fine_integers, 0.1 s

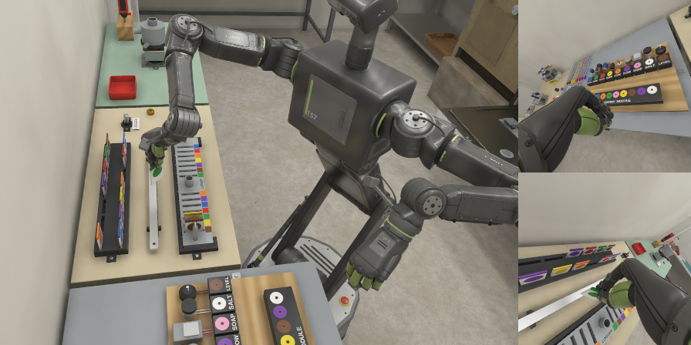R 496 -247 150, 0 -2 -100, 11 -99 2, 0, tips 14 38 125, 24 51 126, 6 54 125, -10 41 57, -22 41 52. L 383 363 206, 1 0 -100, -100 0 -1, 0, tips 15 -42 124, 24 -50 125, 6 -50 125, -10 -42 60, -22 -40 55. Base. Camera 920 558 947, -53 -51 -67, -75 66 9
49575,-24695,14992,31126,1783,-39,0,1421,3842,12514,2397,5074,12574,562,5449,12515,-1006,4122,5713,-2167,4125,5184,38312,36303,20553,-22179,22208,-91,0,1488,-4192,12410,2421,-5002,12526,577,-4993,12499,-976,-4154,6035,-2159,-4033,5471,0,0,0

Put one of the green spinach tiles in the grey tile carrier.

48823,-18923,15451,30978,-2710,-166,0,1768,5395,12014,2294,4750,12447,562,4914,12263,-1011,4127,5698,-2159,4151,5108,38227,36401,20574,-22172,22202,-113,0,1489,-4369,12279,2323,-4905,12520,563,-4883,12446,-982,-4164,6039,-2128,-4028,5479,-10,6,0
